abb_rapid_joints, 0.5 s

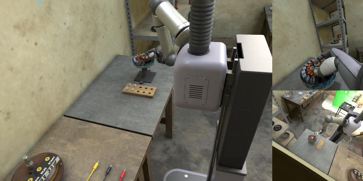R joints 129 37 -35 131 -13 91 75, 378 -442 979, 93 0 -37, 7 -98 17, 7, tips 13 25 104, 13 54 106, 5 36 62, -9 34 55. Torso joints 817. Base. Camera 27 625 1586, 30 -73 -61, -95 -30 -11
MoveAbsJ [128.6,36.6,-35.3,130.9,-12.9,91.0,74.5], vmax, fine, tool0;
g_MoveTo 7.4;
Set_thumb [12.7,24.9,104.0];
Set_index [12.9,53.8,105.6];
Set_middle [4.8,36.1,62.0];
Set_ring [-8.8,34.1,55.3];
Set_torso [816.9];
Set_base [0.0,0.0,0.0];

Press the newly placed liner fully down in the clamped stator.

MoveAbsJ [124.1,39.8,-31.6,127.6,-12.9,91.8,73.4], vmax, fine, tool0;
g_MoveTo 7.6;
Set_thumb [12.5,24.7,104.0];
Set_index [13.2,53.7,105.5];
Set_middle [4.7,36.2,62.2];
Set_ring [-8.0,33.1,56.2];
Set_base [0.1,0.0,0.0];
